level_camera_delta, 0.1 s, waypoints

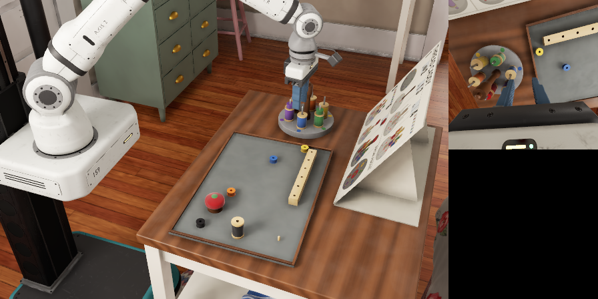R 181 691 1138, 0 100 0, -50 0 -87, 33. Base. Camera 1595, -2 60 80, 100 3 0

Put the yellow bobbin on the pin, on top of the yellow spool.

R516544441500499500500 B500500500
